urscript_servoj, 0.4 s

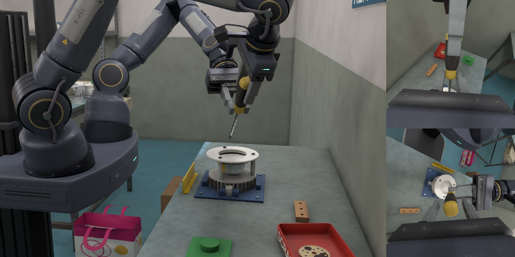R joints -35 41 -46 72 39 94 149, 491 -73 275, -25 52 -82, -32 75 57, 56. L joints 22 35 49 113 -8 13 -49, 474 -34 224, 32 -75 -57, -92 -40 0, 26. Torso joints 504. Base. Camera 543 -1013 415, -17 95 -24, 98 18 0
servoj([-0.6181, 0.7235, -0.8026, 1.2628, 0.6760, 1.6393, 2.6011]) # right
rq_move(126) # right
servoj([0.3864, 0.6149, 0.8618, 1.9728, -0.1354, 0.2288, -0.8532]) # left
rq_move(194) # left
set_torso([0.504])
set_base([0.000, 0.000, 0.0000])

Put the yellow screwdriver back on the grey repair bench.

servoj([-0.5423, 0.7111, -0.8016, 1.0767, 0.6643, 1.8072, 2.6466]) # right
servoj([0.1549, 0.4934, 0.5523, 1.9293, -0.1496, 0.2831, -0.6506]) # left
rq_move(255) # left
set_base([0.000, 0.000, 0.0001])
